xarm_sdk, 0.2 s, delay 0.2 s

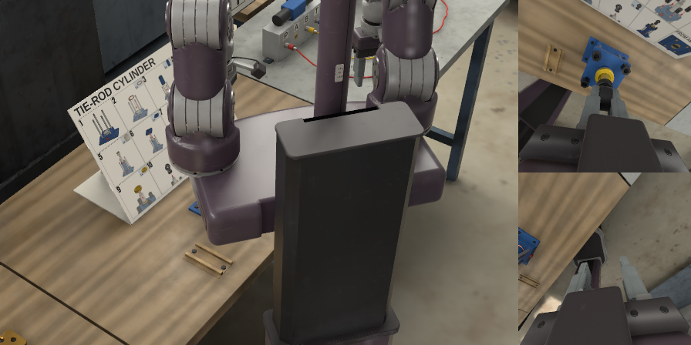R 327 -248 278, -1 1 -100, 1 -100 -1, 48. L 311 105 252, 0 0 -100, 81 -59 0, 18. Base. Camera -1011 384 1321, 71 -20 -67, -27 -96 0
right.set_servo_cartesian([327.1, -248.0, 277.9, -179.6, 0.6, 0.4])
right.set_gripper_position(433)
left.set_servo_cartesian([311.4, 104.6, 252.2, 179.9, 0.2, 54.2])
left.set_gripper_position(162)
base.move(0.0, 0.0, 0.0)

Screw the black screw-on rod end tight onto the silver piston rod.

right.set_servo_cartesian([326.9, -248.1, 277.9, -179.7, 0.6, 0.4])
left.set_servo_cartesian([310.7, 104.4, 242.8, 179.7, -0.3, 3.8])
left.set_gripper_position(0)
